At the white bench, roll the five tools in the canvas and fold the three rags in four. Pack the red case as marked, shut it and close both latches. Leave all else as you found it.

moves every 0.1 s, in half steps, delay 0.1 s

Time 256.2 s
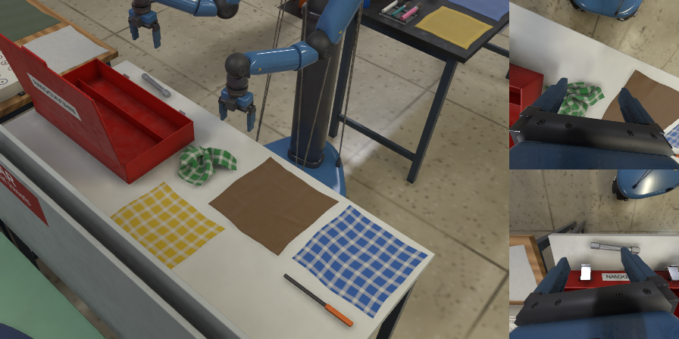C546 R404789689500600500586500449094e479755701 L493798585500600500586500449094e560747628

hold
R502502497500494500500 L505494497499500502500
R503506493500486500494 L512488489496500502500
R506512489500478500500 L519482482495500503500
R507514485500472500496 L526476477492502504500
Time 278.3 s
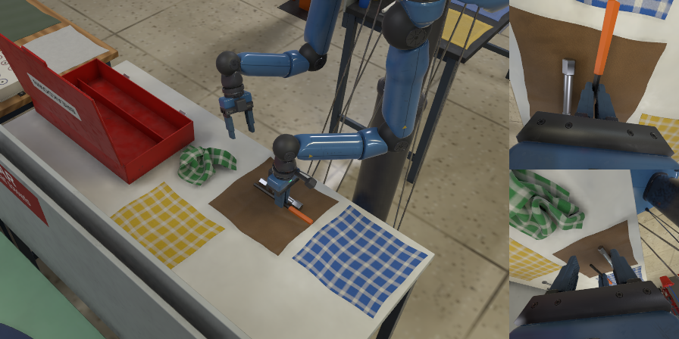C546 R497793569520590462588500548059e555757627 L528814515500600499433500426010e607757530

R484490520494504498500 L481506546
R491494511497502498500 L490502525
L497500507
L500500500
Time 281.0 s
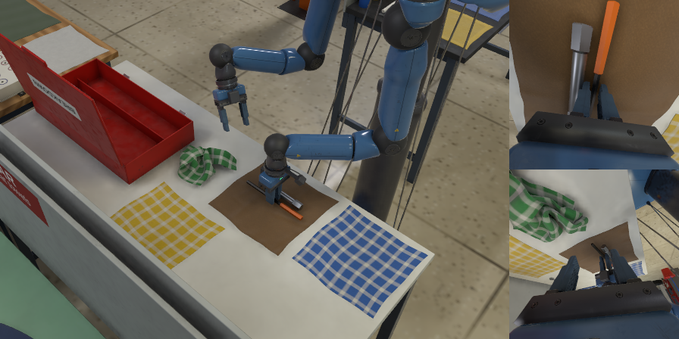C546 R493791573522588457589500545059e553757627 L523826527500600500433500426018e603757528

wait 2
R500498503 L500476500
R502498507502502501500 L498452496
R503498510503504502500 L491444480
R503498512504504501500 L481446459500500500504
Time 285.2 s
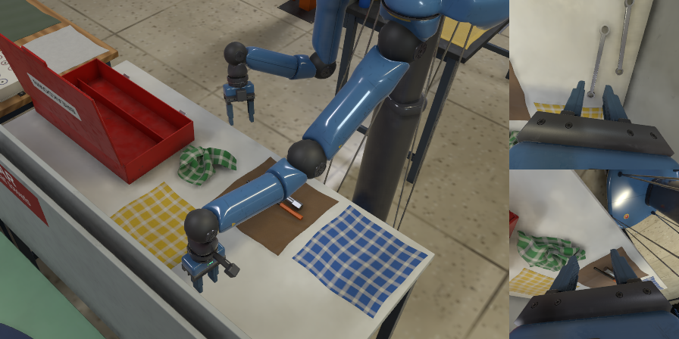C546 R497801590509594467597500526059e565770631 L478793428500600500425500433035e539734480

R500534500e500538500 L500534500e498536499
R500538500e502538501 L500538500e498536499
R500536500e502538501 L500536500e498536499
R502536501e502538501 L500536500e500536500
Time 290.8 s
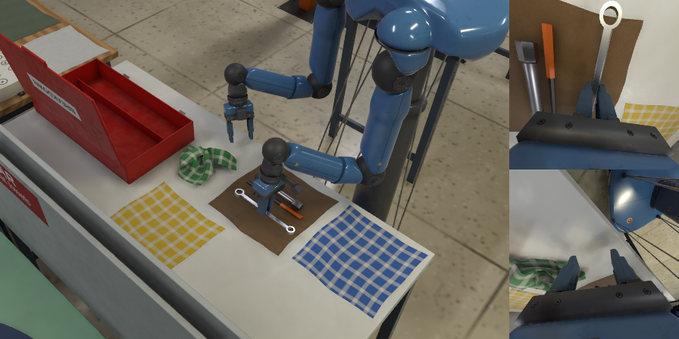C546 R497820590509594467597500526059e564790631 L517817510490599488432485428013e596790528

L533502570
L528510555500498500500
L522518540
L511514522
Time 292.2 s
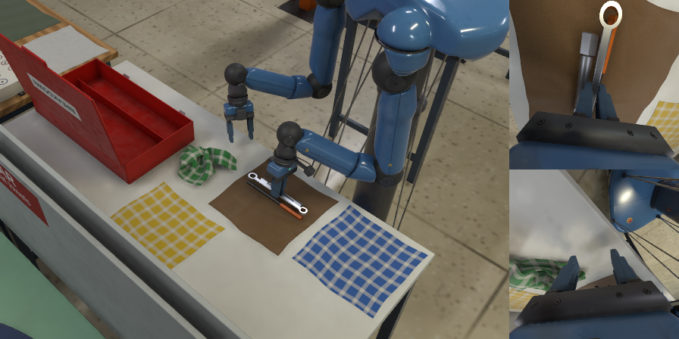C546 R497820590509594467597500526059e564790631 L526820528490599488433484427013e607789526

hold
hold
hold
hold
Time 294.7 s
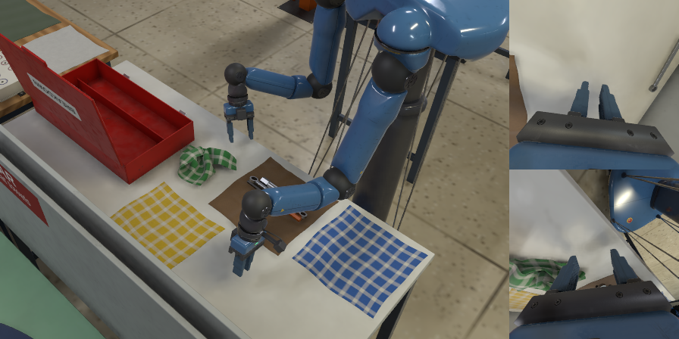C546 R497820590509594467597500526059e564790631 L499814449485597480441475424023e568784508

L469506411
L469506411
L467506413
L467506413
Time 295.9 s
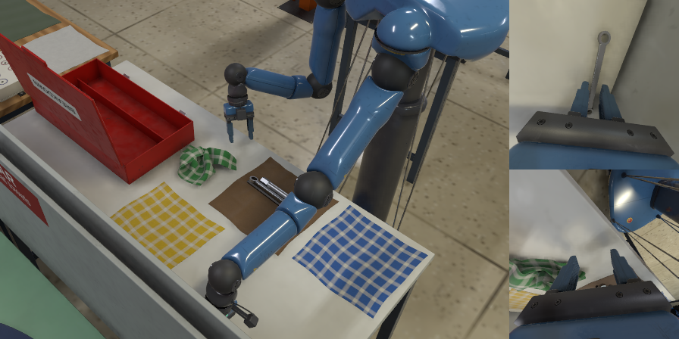C546 R497820590509594467597500526059e564790631 L482818402485597480441475424023e544753473

hold
hold
L497506500
L498512499
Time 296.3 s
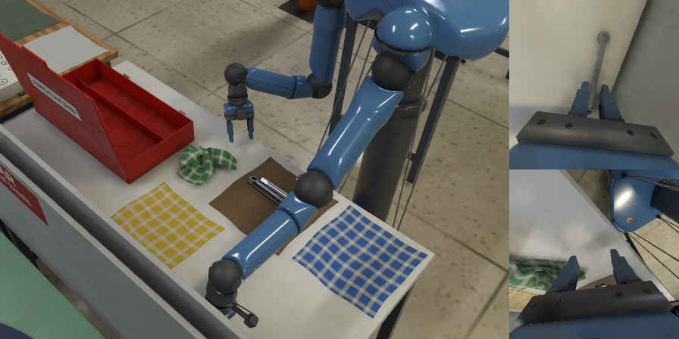C546 R497820590509594467597500526059e564790631 L482818402485597480441475424023e544753473

L497516498
L495522496
L494522495
L495520496
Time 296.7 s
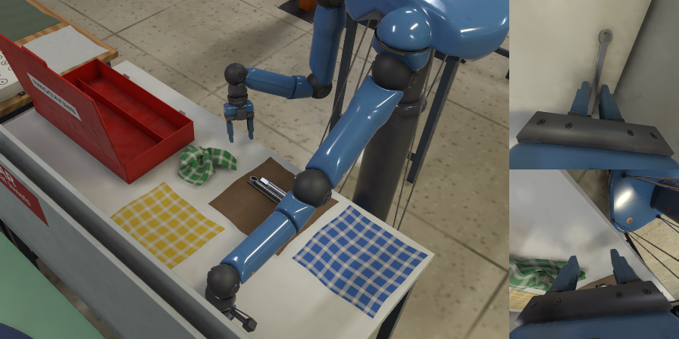C546 R497820590509594467597500526059e564790631 L481822401485597480441475424023e543750471

L497516498499500502500
L498512499
hold
hold
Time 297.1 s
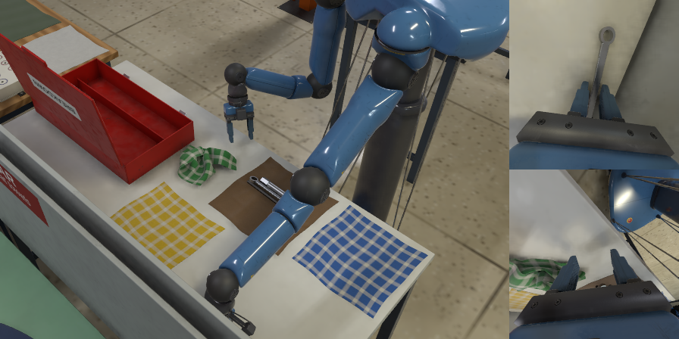C546 R497820590509594467597500526059e564790631 L480826401484597480441474424023e541746470

hold
hold
hold
L500500500500500500477
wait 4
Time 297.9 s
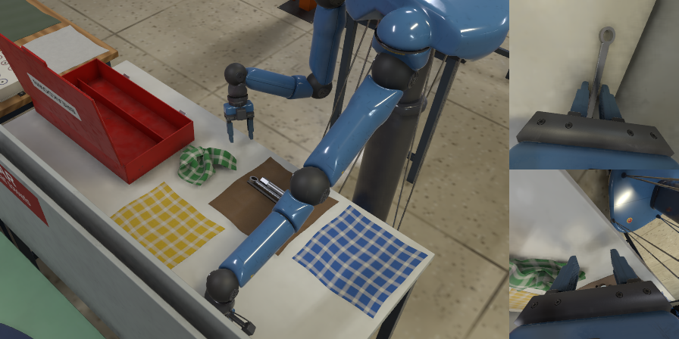C546 R497820590509594467597500526059e564790631 L480826401484597480441474424023e541745469

hold
hold
hold
L505480504
L510458513
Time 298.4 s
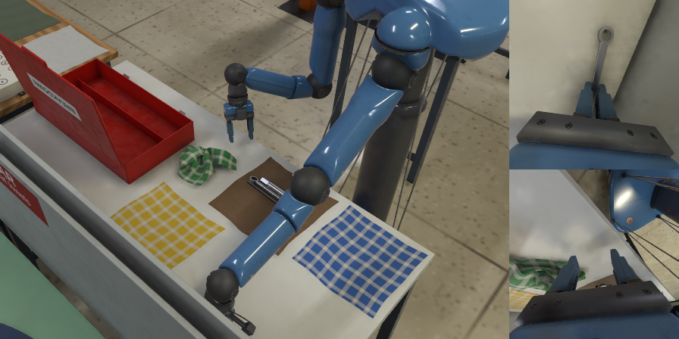C546 R497820590509594467597500526059e564790631 L480826401484597480441474424013e541745469

L517458534
L522466553
L528478571
L530490581
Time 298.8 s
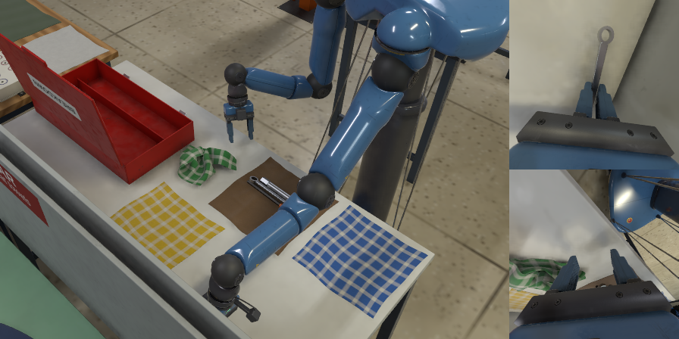C546 R497820590509594467597500526059e564790631 L484818408484597479441474424013e548760478

L529498585
L529500585
L531500586
L531500586
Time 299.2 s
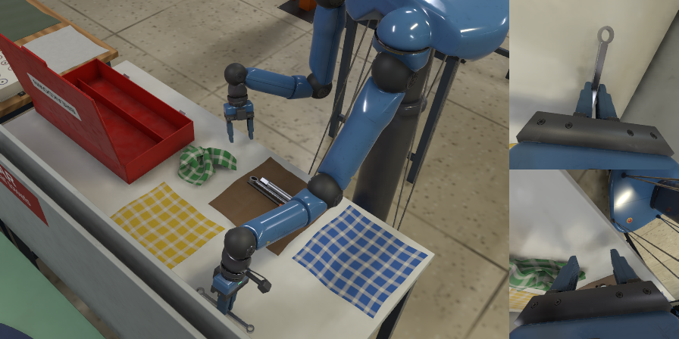C546 R497820590509594467597500526059e564790631 L490816426484596479441474424013e557774492

L531500586
L529498585
L529498585
L529500585
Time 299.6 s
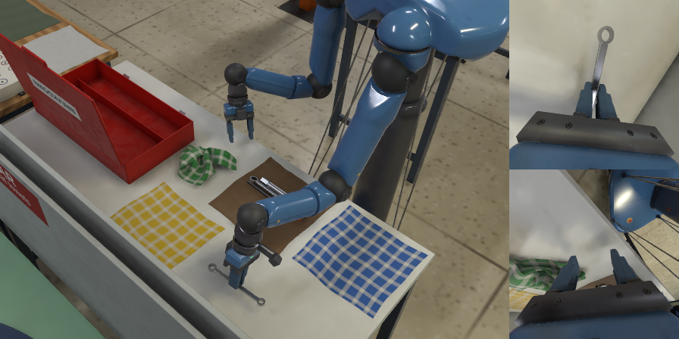C546 R497820590509594467597500526059e564790631 L497816445484596479441474424013e566783505

L529500585501502498500
L528502587
L527502588503502500500
L527502588504504498500
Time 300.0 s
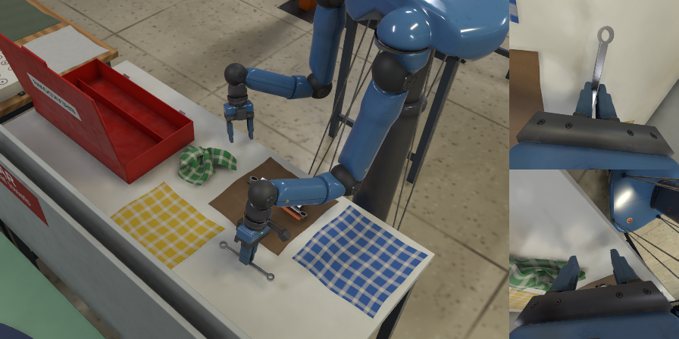C546 R497820590509594467597500526059e564790631 L504816464484597479440474424013e576788516

L527502585
L528504587502502497500
L528502587502504497500
L528502587504504498500
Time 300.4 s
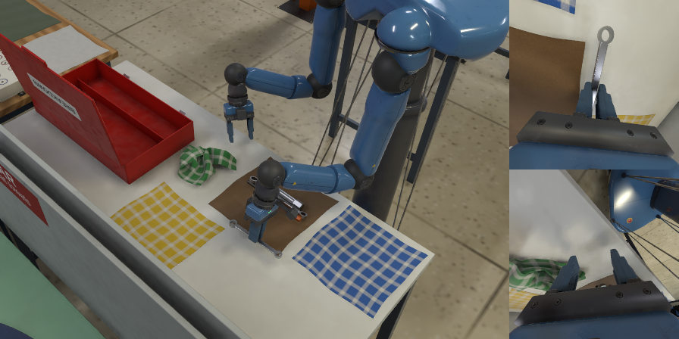C546 R497820590509594467597500526059e564790631 L510816484485597481438476425013e586790524

L527502585504504498500
L525502587
L527502588503502500500
L528504587504504498500
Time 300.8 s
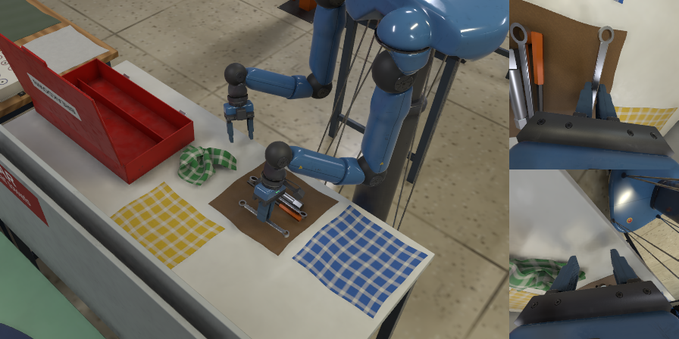C546 R497820590509594467597500526059e564790631 L516816503486598483436478426013e596790528

L528506581
L525508574
L521510560501502498500
L517514547
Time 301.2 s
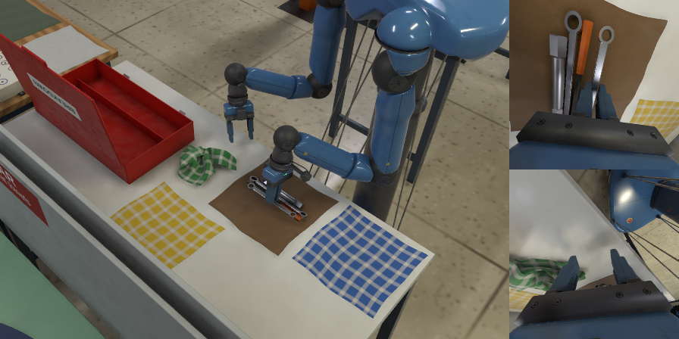C546 R497820590509594467597500526059e564790631 L522817521486598485435479427013e604790527

L510510529
hold
hold
hold
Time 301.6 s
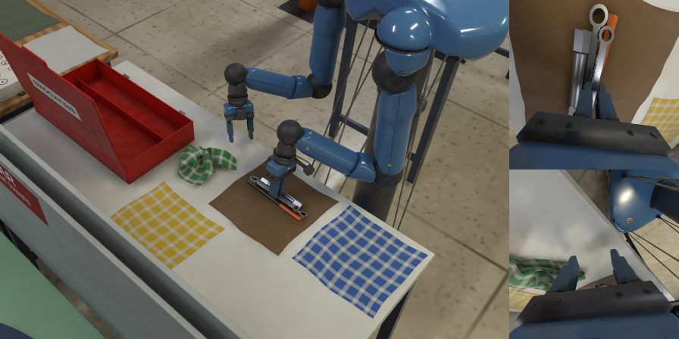C546 R497820590509594467597500526059e564790631 L525819527487598485434480428013e607789526

L502504504
L507508508
L505506507
hold
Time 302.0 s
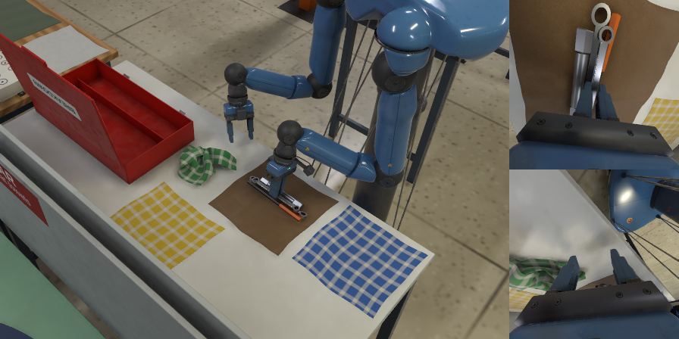C546 R497820590509594467597500526059e564790631 L525820528487598485434480428013e608789525

hold
hold
L500500500500500500510
hold
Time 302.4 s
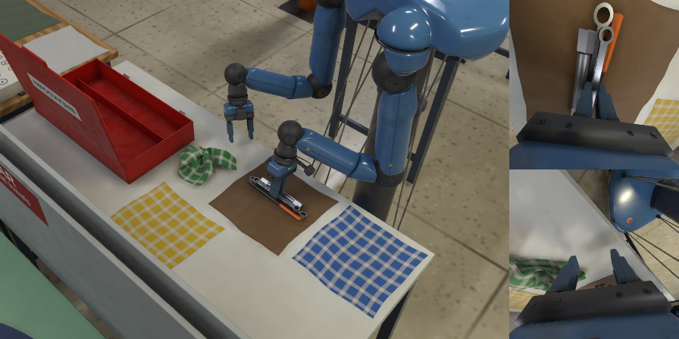C546 R497820590509594467597500526059e564790631 L525821529487598485434480428013e608789525

hold
hold
hold
hold
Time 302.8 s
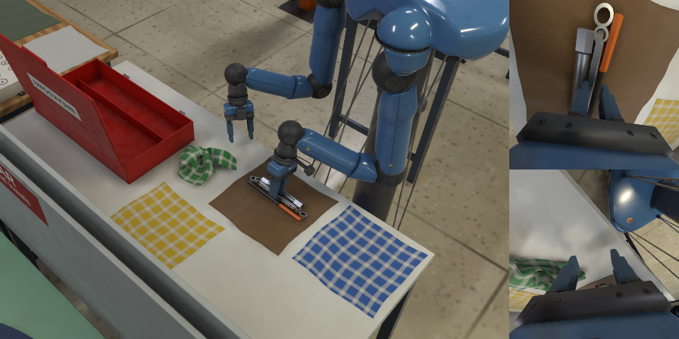C546 R497820590509594467597500526059e564790631 L526821529487598485434480428023e608789525

hold
hold
L499480492505498507500
L499466479508496509500
L503474448508486509500
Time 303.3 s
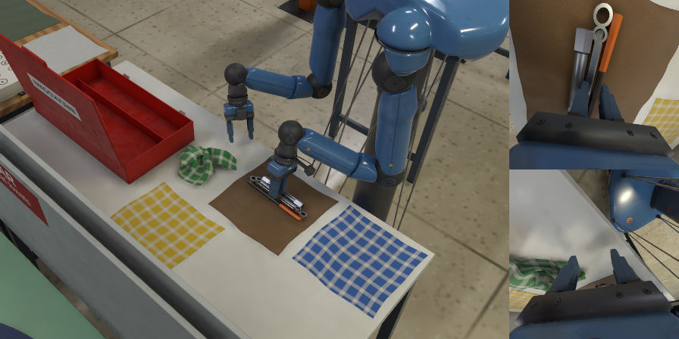C546 R497820590509594467597500526059e564790631 L525819528485598487435480427023e609789526

L507488418507476508504
L509494405506474505500
L508496404506472505506
L506496403505472507500
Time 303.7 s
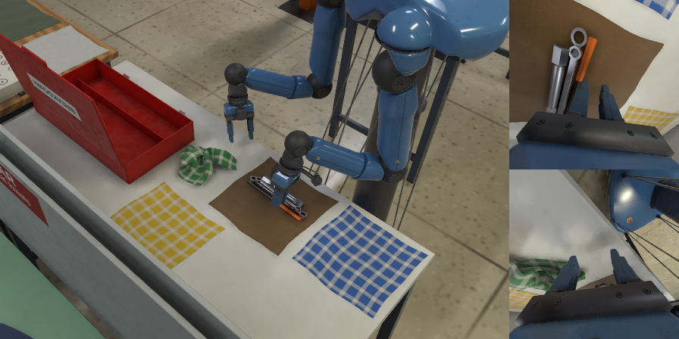C546 R497820590509594467597500526059e564790631 L527815512481598490447482417023e610789530

L506496403503472505508
L508496404503472505500
L509496402506472505510
L507494401506472505500
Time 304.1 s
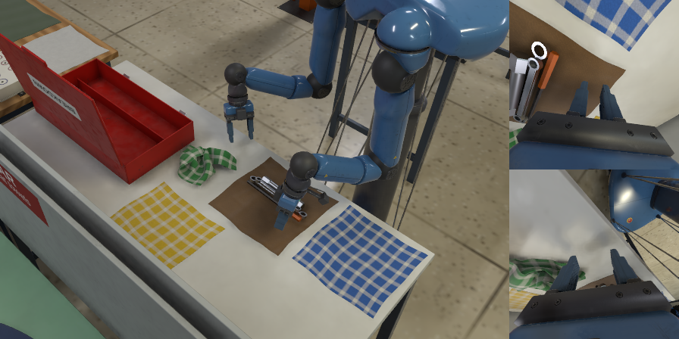C546 R497820590509594467597500526059e564790631 L528814491479597490467484407031e604789533

L506496403503472505500
L506496403503472505500
L507494401505472504504
L509494402505472504500
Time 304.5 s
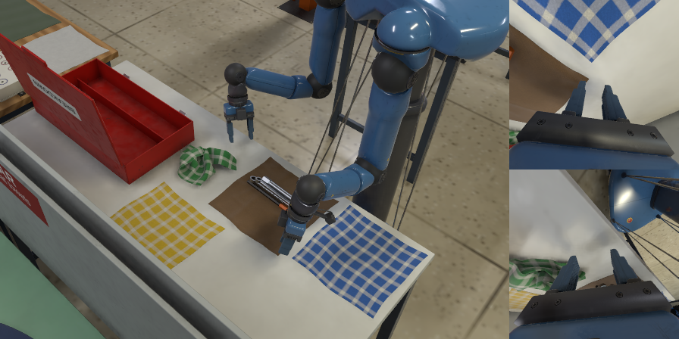C546 R497820590509594467597500526059e564790631 L530813469476597490488487402033e594790527

L511496403505472504500
L511498403504472501500
L512500405504470498500
L514500406504470498500
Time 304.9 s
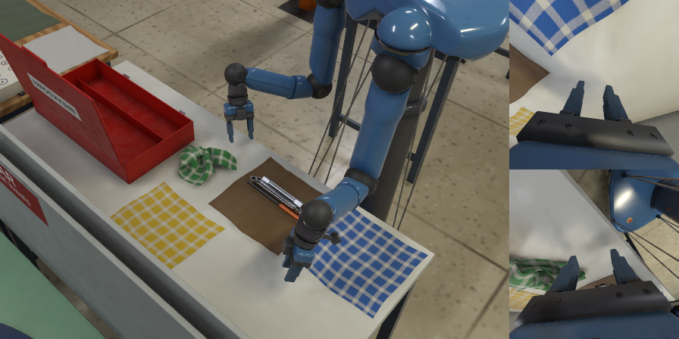C546 R497820590509594467597500526059e564790631 L532813447476597490510492401037e585789514

L513498403504470498503
L513498403504470498500
L515500404504470498500
L515500404504470498500
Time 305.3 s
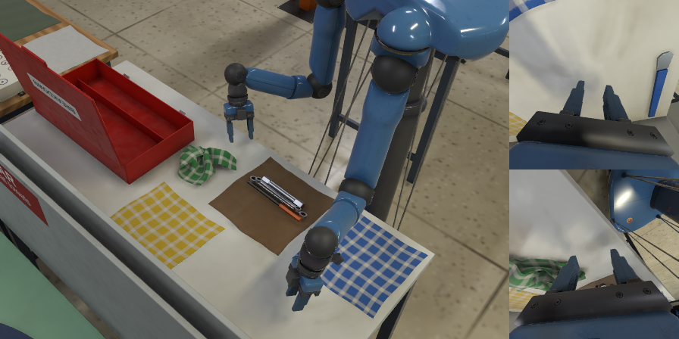C546 R497820590509594467597500526059e564790631 L535813426480597489532496405037e580784499

L514498406504472498500
L514498406505472497500
L514498406504470495500
L512498412502472497500
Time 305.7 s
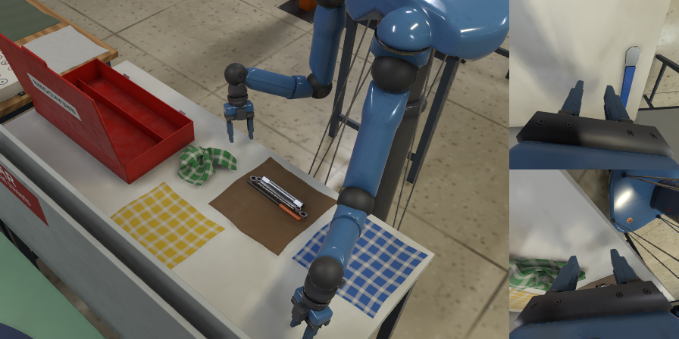C546 R497820590509594467597500526059e564790631 L538813404485598489553499415040e576776482

L511500419503476500503
L508500435503480500500
L507498452501484498500
L503498474
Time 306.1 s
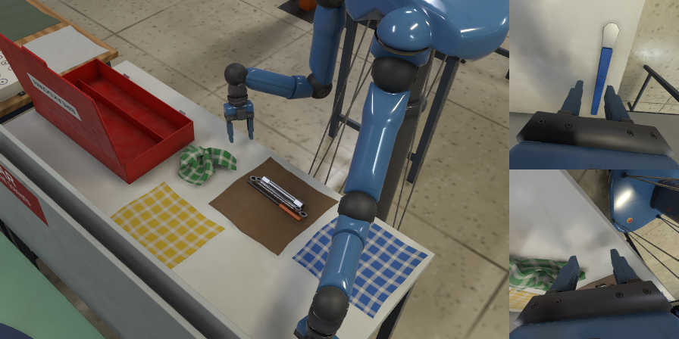C546 R497820590509594467597500526059e564790631 L541813386488599490568501427043e573765468

hold
hold
L499500502500498500500
hold
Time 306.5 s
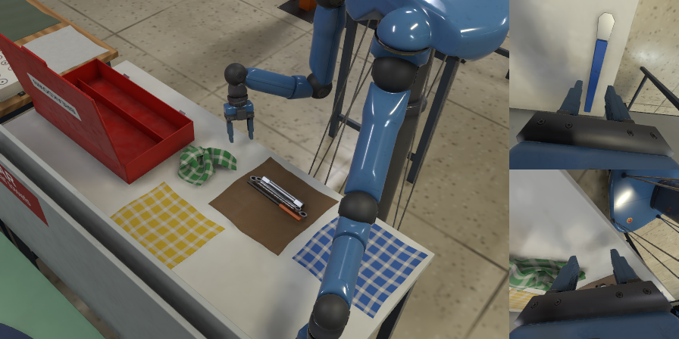C546 R497820590509594467597500526059e564790631 L541813383489599489570500429043e573762465

hold
L498508499
L497520498500500500497
L495528496
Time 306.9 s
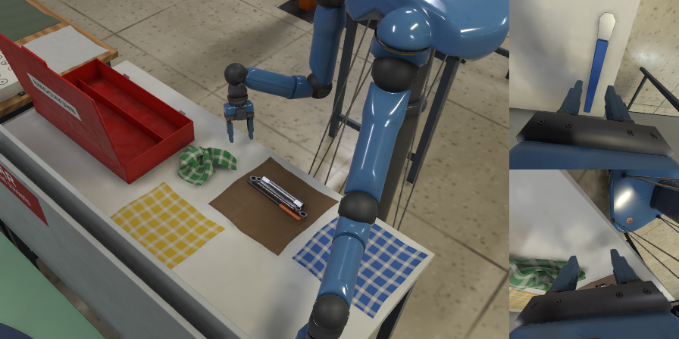C546 R497820590509594467597500526059e564790631 L541814383489599490571500430043e573762465

L494534495
L495538493498500499497
L497536495
L497528498
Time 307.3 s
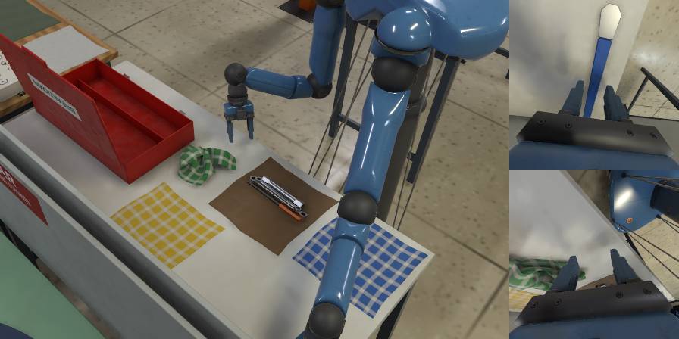C546 R497820590509594467597500526059e564790631 L540821382490599489571500430039e572760464

L497518498
L498508499
L500502500
hold
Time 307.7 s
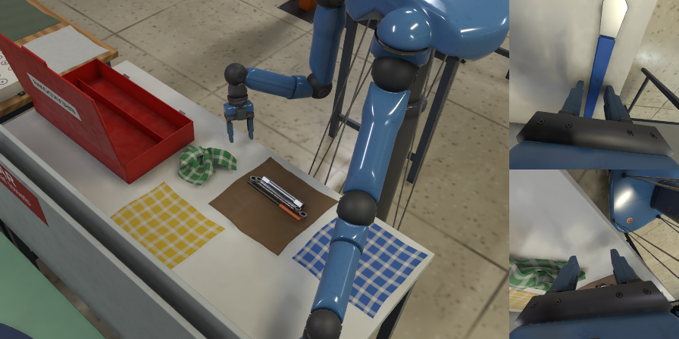C546 R497820590509594467597500526059e564790631 L539826381490599489571499430039e571759463

hold
L500500500500500500461
hold
hold
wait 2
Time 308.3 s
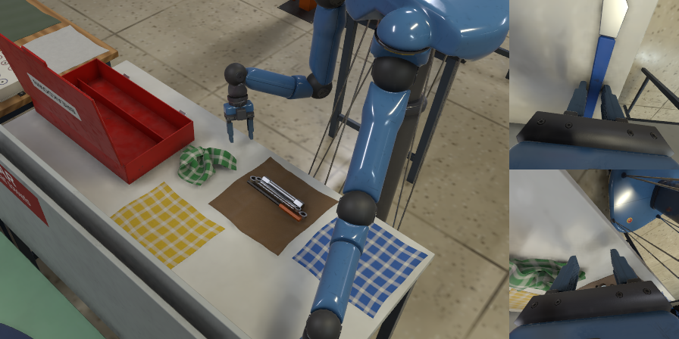C546 R497820590509594467597500526059e564790631 L539826381490599489571499430023e571759463

hold
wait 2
L503474505
L506452512
L503446528499506502500
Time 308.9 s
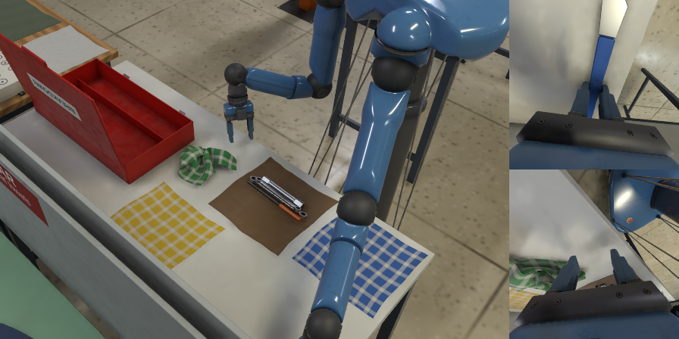C546 R497820590509594467597500526059e564790631 L539824382490599489571499430022e572760464

L502452552499516502500
L496468576497524500500
L491486588497528500500
L489496594497530500500
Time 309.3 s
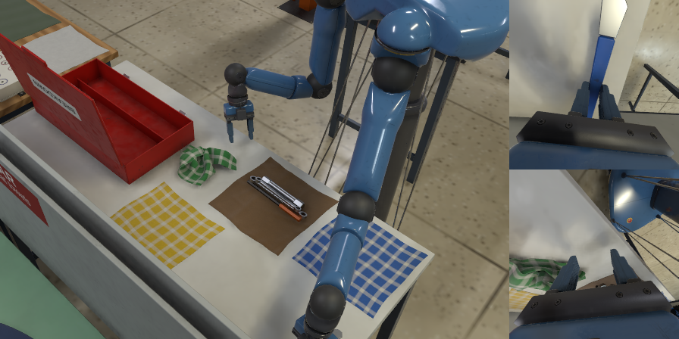C546 R497820590509594467597500526059e564790631 L540815392488599489563499422022e574769473

L489496594496532502500
L491496595496532502500
L489496594497530500500
L489494594497530500500
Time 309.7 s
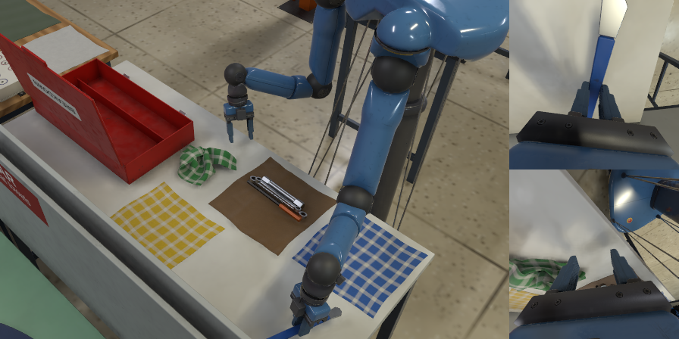C546 R497820590509594467597500526059e564790631 L537814413485598489543496410022e577780490

L489494597497532500500
L489496597497532500500
L489496594497532500500
L489496594497532500500
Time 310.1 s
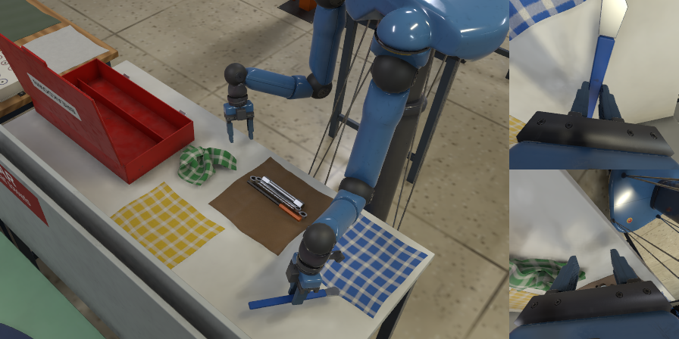C546 R497820590509594467597500526059e564790631 L535813434482598490521494402022e581786505

L489498594497530500500
L491500595499530502500
L491500595500530500500
L489502594498530499500
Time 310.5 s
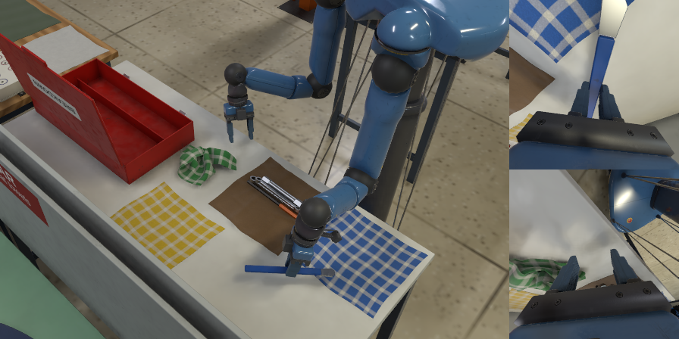C546 R497820590509594467597500526059e564790631 L533813455480598492497492400022e587789518

L488502595498530499500
L488502595498528499500
L489502594499528502500
L489502594499530502500
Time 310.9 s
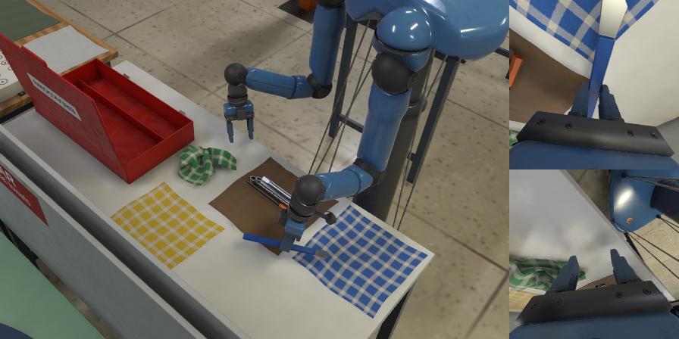C546 R497820590509594467597500526059e564790631 L531814476480598495475490404022e595790528

L489502594498530499500
L491502595498528499500
L489502597500528500500
L488502595500530500500
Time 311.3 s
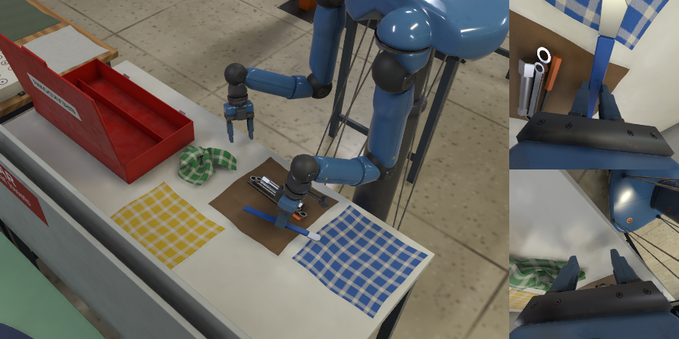C546 R497820590509594467597500526059e564790631 L528814500480598498452489413022e606789533

L489504594498530499500
L491506588501524498500
L493510579504518498500
L496516563505510497500
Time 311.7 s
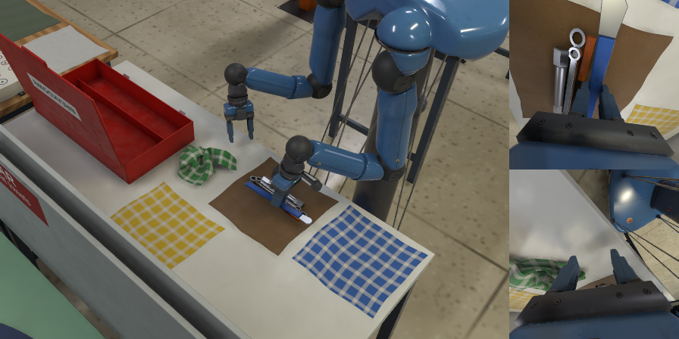C546 R497820590509594467597500526059e564790631 L526815517481598501437489423022e610789531

L498518547505504497500
L500512526
hold
hold
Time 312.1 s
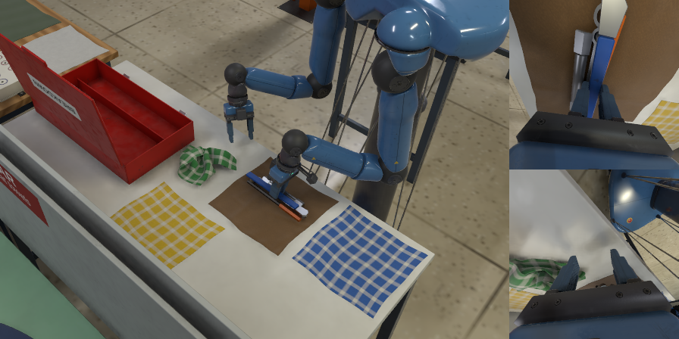C546 R497820590509594467597500526059e564790631 L526819528484599504433492426022e611789528

hold
L502500504501500498500
L502504507504500495500
L505504507504500495500
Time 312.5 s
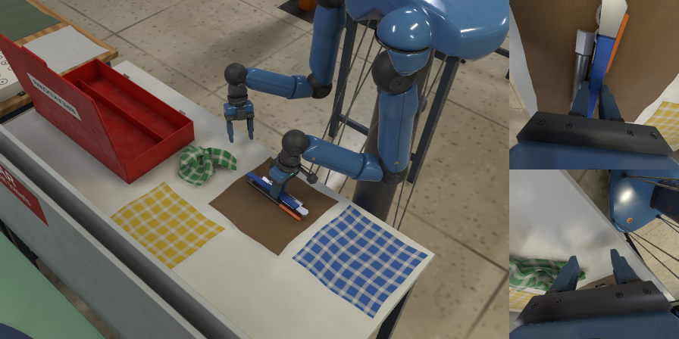C546 R497820590509594467597500526059e564790631 L526819528485599505433494426022e611789528

L505504507504500495500
hold
L502502501
hold
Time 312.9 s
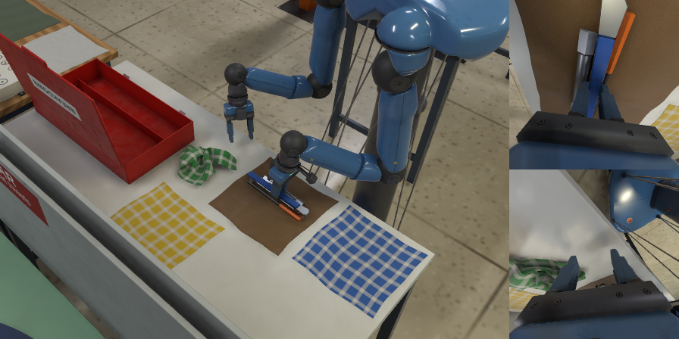C546 R497820590509594467597500526059e564790631 L527820529487599507433497426022e610789528

hold
L500498500
hold
hold
hold
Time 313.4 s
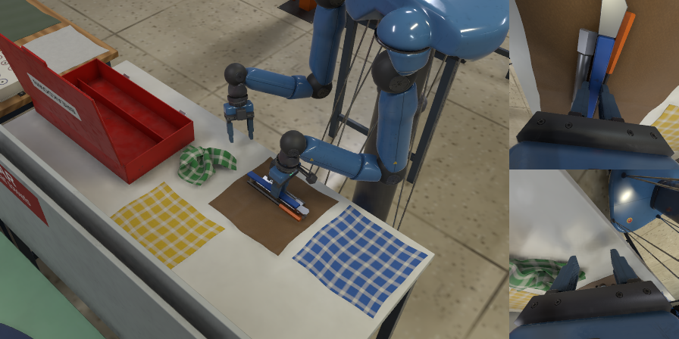C546 R497820590509594467597500526059e564790631 L527820529487599508433497426022e610789528

L500500500500500500514
hold
hold
hold
hold
